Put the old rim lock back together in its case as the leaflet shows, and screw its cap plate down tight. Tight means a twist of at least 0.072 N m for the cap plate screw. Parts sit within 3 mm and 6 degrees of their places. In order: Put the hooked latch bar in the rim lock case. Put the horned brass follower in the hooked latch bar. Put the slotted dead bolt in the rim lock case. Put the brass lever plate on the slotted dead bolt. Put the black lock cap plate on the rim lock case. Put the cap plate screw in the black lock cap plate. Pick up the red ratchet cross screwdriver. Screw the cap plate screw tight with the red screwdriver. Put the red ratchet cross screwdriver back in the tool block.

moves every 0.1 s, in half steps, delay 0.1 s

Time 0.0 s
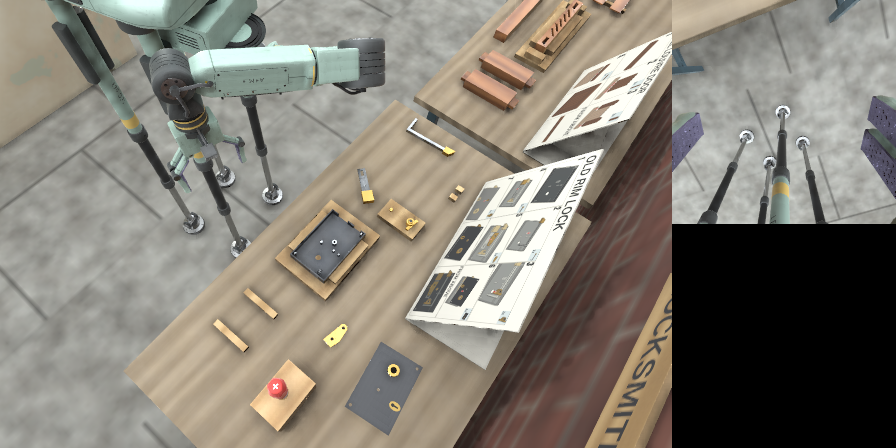C564 R439699376509599486414500449120e516659417

hold
R500494500
R500480500e500482500
R500466500e500466500
R500462500e500458500
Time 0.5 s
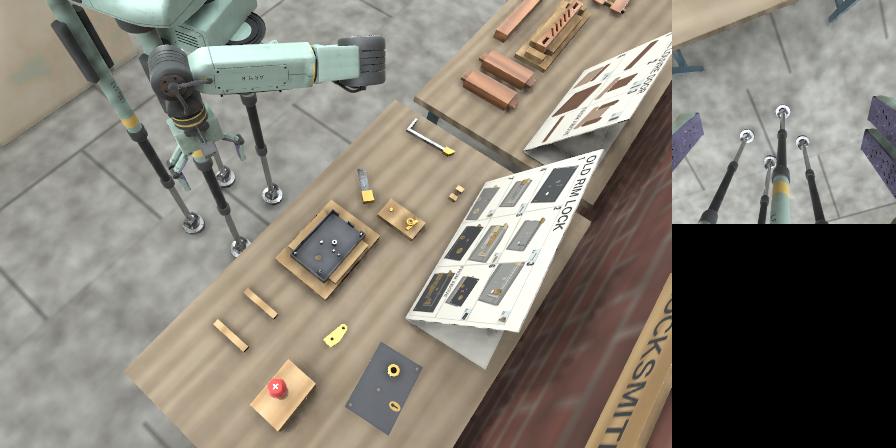C564 R439696376509599486414500449120e516657417

R500470500e500466500
R500484500e500480500
Re500496498
hold
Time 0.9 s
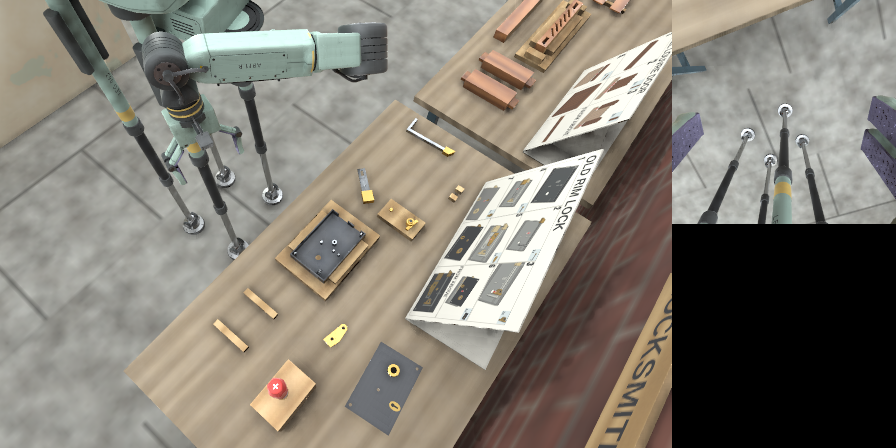C564 R439691376509599486414500449120e516650417

hold
hold
B500499499
B500496497
B501490494
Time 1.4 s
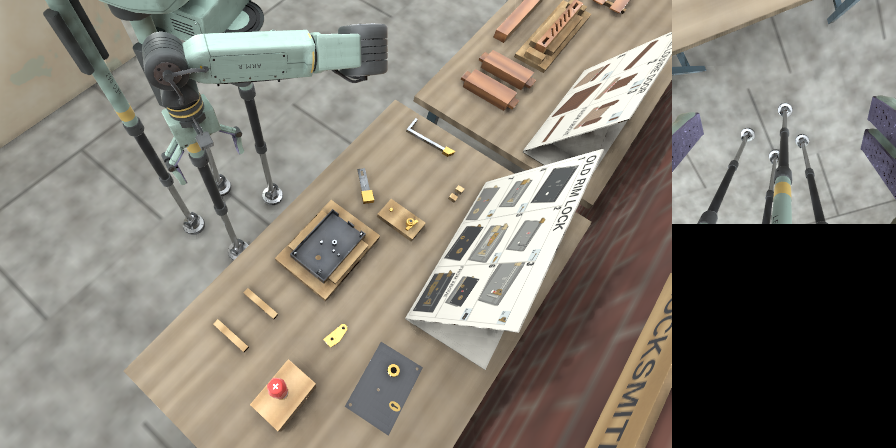C564 R439691376509599486414500449120e516651416

B502483490
B502476486
B502471482
B502467479
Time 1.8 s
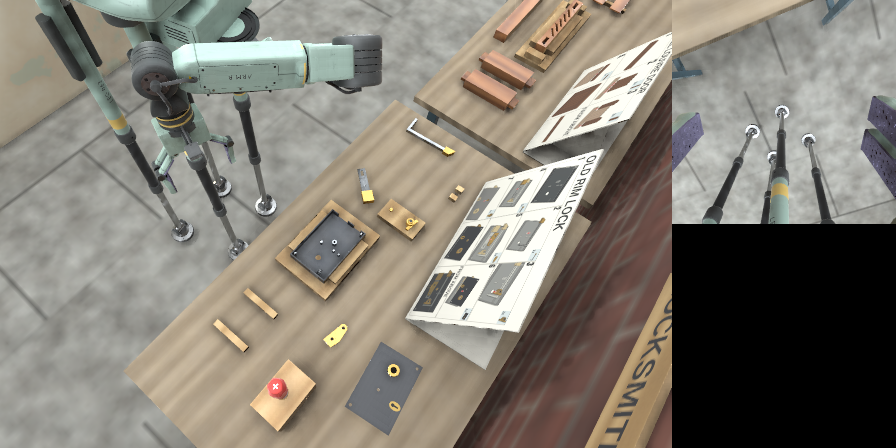C564 R434691369508599486413500451120e512651407

B503463477
B503460476
B503459475
B503458473
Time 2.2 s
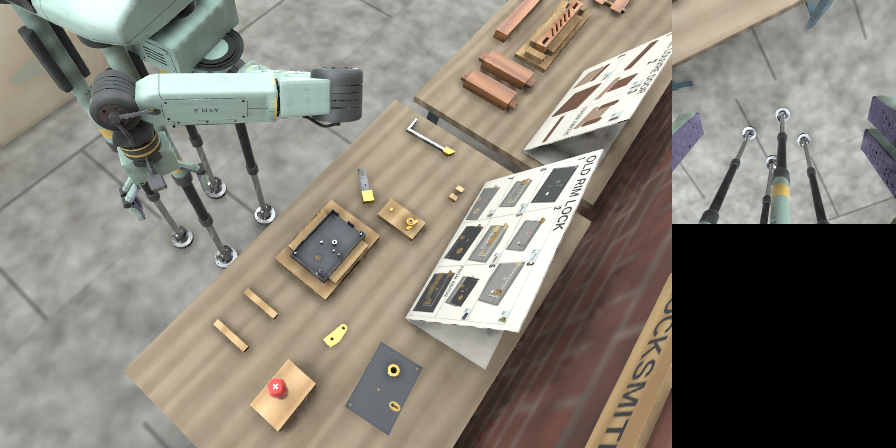C564 R421691353507599485410500457120e502651385

B503458473
B503459475
B503461476
B503463477
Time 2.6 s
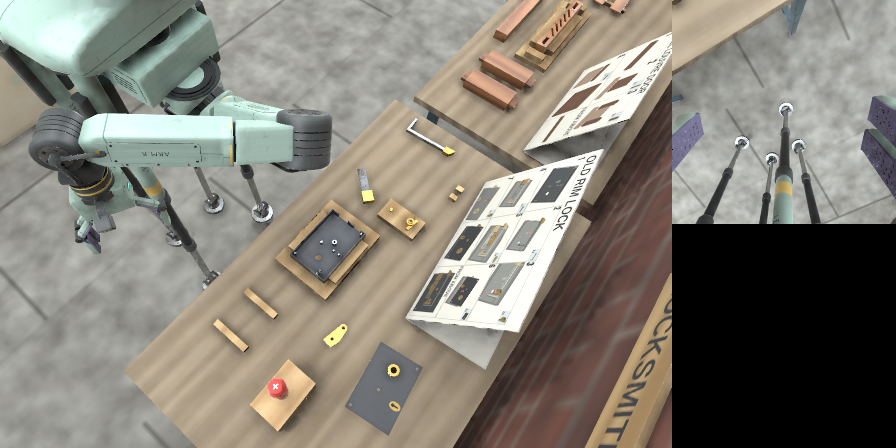C564 R405691334506599485407500464120e488651361

B502467479
B502472483
B502477486
B502483489
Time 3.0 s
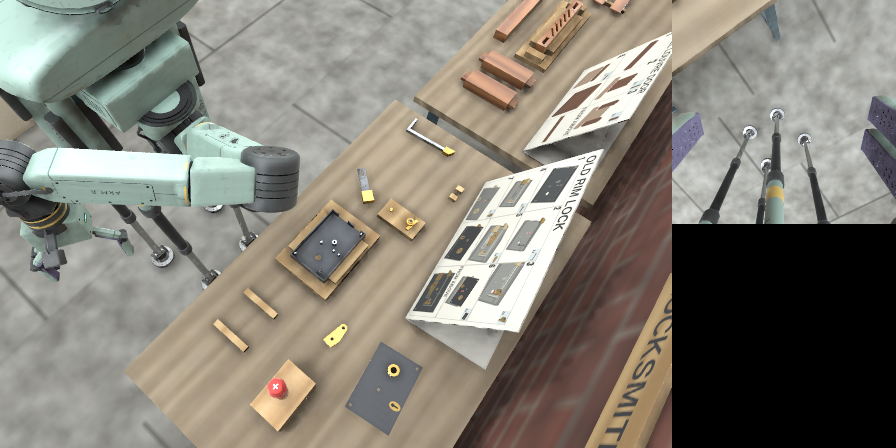C564 R391691321505599484405500470120e475651342

B501489493
hold
hold
hold
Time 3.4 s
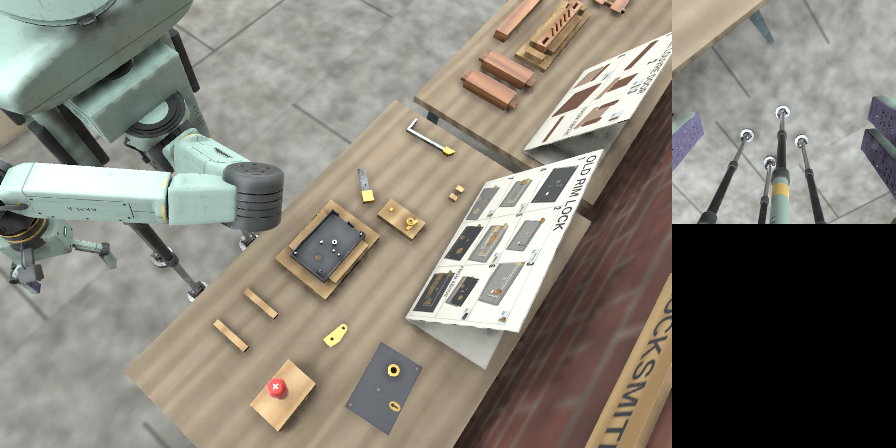C564 R385691316505599484404501472120e470651335

hold
hold
hold
hold
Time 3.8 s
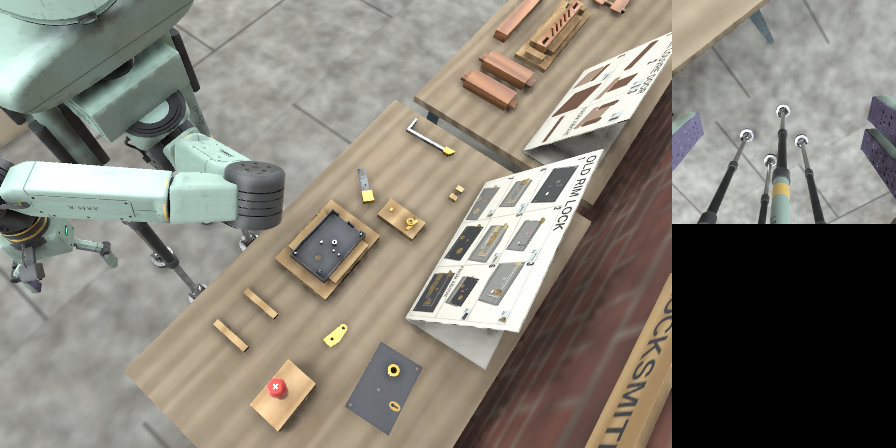C564 R386691316505599484404500472120e470651335

R511494506500498500460
R528488514498498502460
R558486531495494503460
R584488547493492503460e573534564
R603490556493490503460
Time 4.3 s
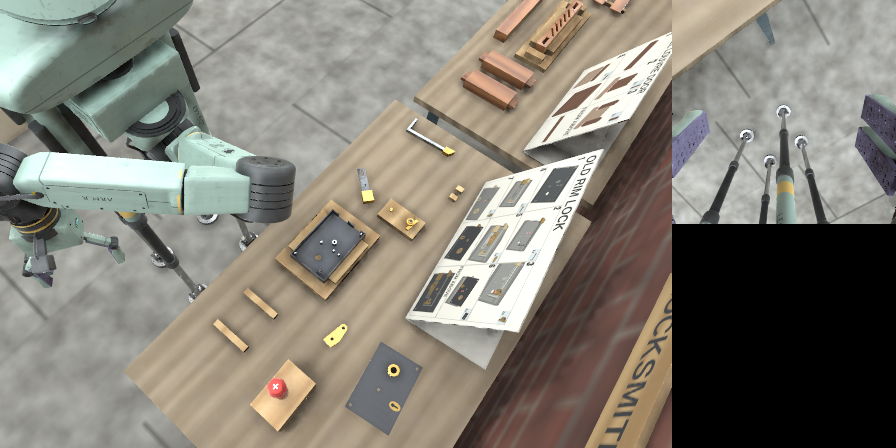C564 R392689319504598482405498470109e476652341

R616494562492488501460e591536631
R622498565494486499460e585516687
R621498567497486495460e564508718
R619500567497488493460e534514730
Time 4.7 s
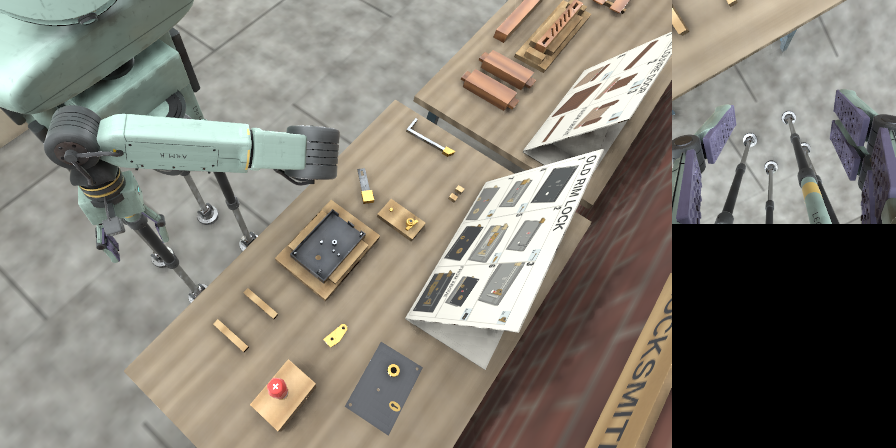C564 R415687332504597477408495462073e494660368

R619502567499486492462e505522729
R621502567502486490500e475526719
R621502567505486491500e448524707
R623504569507486491500e422518690
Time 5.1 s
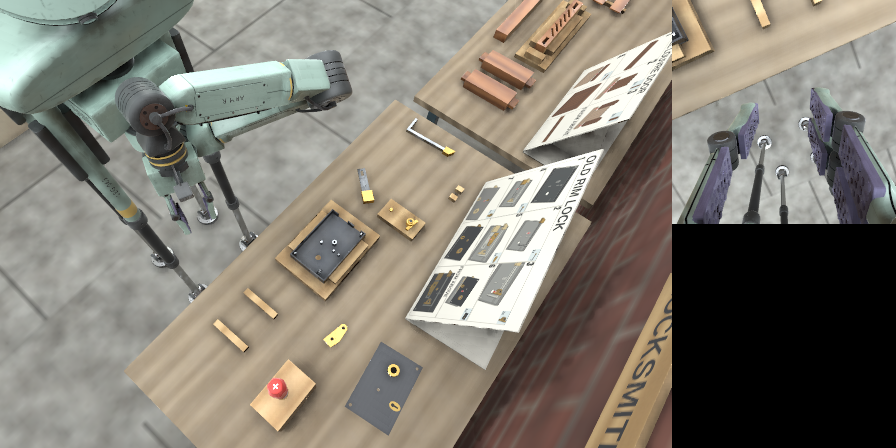C564 R440688346510596476411498454037e496665415

R623504569509486493500e403508669
R619506567509486495500e394494638
R621506567509486495500e385478616
R621506567507486493500e385466590
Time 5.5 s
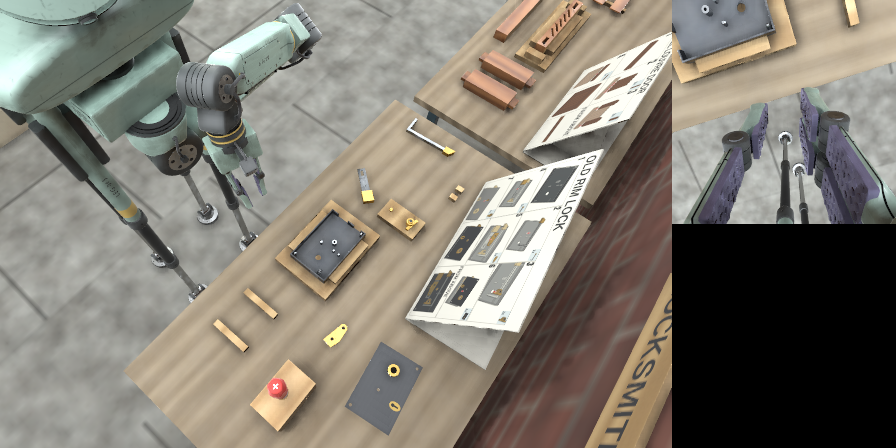C564 R465689361516597482416503445026e478668451

R623508569507486493500e414480560
R623510569507486493500e436484537
R619512567507486495500e458490522
R623512569507486495500e478500513
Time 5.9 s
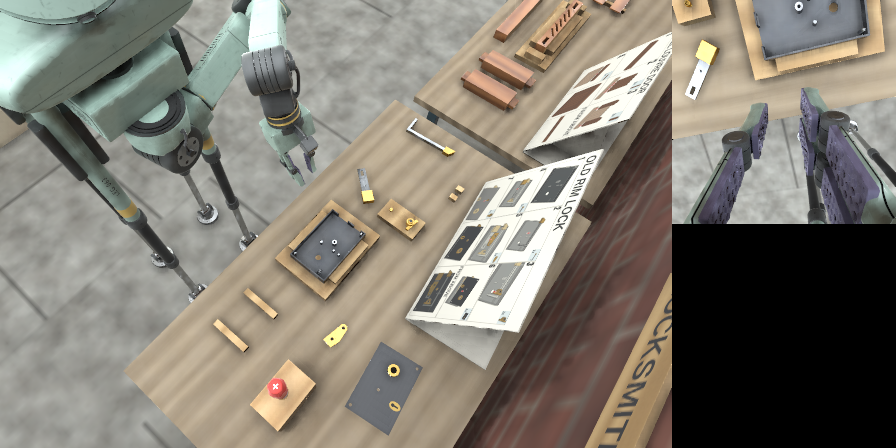C564 R490690375520597489422509438026e459664464

R621512567505486497500
R622514565504486499500
R622516565506486501500
R621520567505486505500
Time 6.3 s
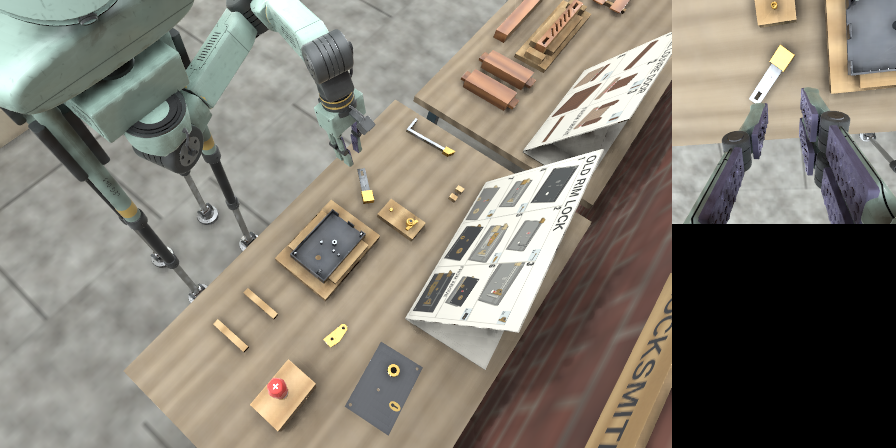C564 R515693390521598494429511431026e458666466

R619522567505488507500
R619524567504488511500
R622528565504488513500
R620532565502486512500
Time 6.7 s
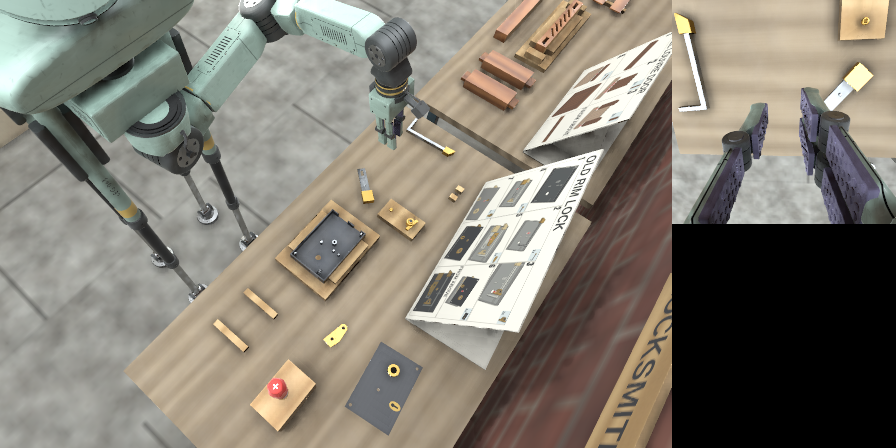C564 R539697404514599498435508425026e466667461

R614538562502488512500
R603546556502488512500
R588552546502490510500
R558548531503494507500
